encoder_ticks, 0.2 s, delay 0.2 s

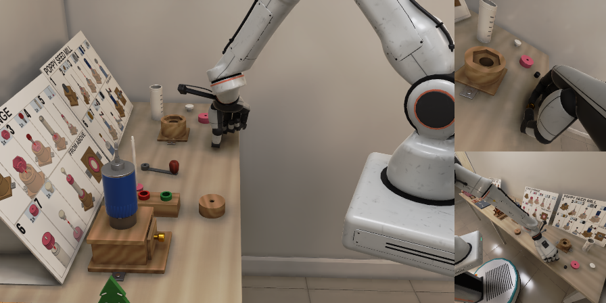R joints 13 37 110 -86 38 121, 629 -235 -3, 10 -1 -100, 25 -97 3, 2, tips 24 48 154, 26 82 156, 9 61 101, -14 57 90, -30 56 81. Torso joints 521. Base. Camera 105 914 606, 35 -82 -45, -91 -40 2
2190,2465,3299,1074,2482,3425,2,24,48,154,26,82,156,9,61,101,-14,57,90,-30,56,81,521,0,0,2048

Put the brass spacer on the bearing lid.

2189,2446,3304,1092,2487,3401,0,25,54,152,27,76,153,9,61,94,-14,58,83,-30,58,75,521,0,0,2048
